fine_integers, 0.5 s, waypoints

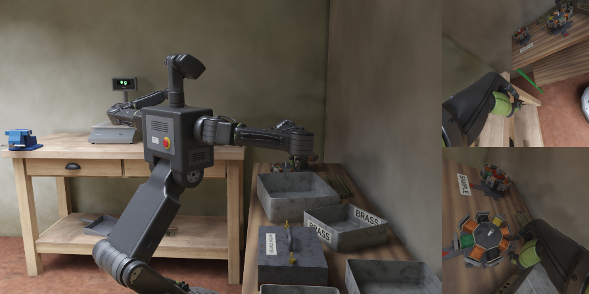R 473 -270 100, 3 3 -100, 100 -8 2, 16, tips 13 27 124, 15 72 125, 6 45 63, -10 43 56, -23 42 51. L 335 310 221, 1 -1 -100, -87 50 -1, 0, tips 15 -36 124, 16 -58 125, 6 -43 75, -10 -40 66, -21 -39 59. Base. Camera -910 -1302 562, 65 73 -21, 74 -67 -2
47266,-27036,9999,-23010,-21303,-618,1617,1329,2745,12353,1499,7218,12495,648,4507,6269,-972,4273,5570,-2279,4165,5138,33458,30991,22147,-15744,27159,-114,0,1507,-3592,12442,1585,-5761,12533,620,-4339,7470,-980,-4042,6576,-2101,-3895,5938,0,0,0

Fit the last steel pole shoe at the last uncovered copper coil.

47572,-27134,12035,-22926,-21613,-13,543,1487,3171,12464,1538,6211,12504,648,4307,7469,-972,3973,6570,-2090,3856,5949,33457,30990,22154,-15746,27160,-112,0,1486,-3592,12439,1552,-5847,12601,569,-4385,7443,-989,-4009,6643,-2115,-3913,5914,0,2,-1
